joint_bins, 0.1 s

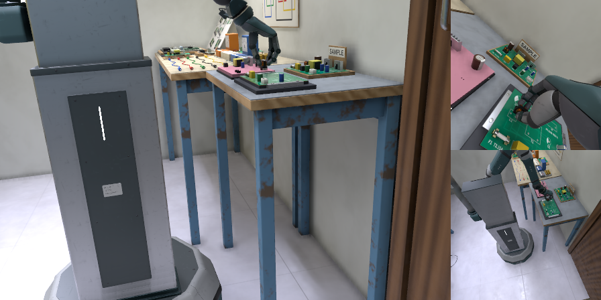R joints 93 38 126 -22 2, 53 -486 864, 2 -1 -100, -8 -100 1, 11, tips 14 34 124, 24 59 125, 6 60 125. Torso joints 673. Base. Camera -1131 -74 993, 93 -21 -31, -24 -97 -6

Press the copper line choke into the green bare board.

128 130 128 126 128 0 128 128 128 128 128 128 128 128 128 128 128 128 128
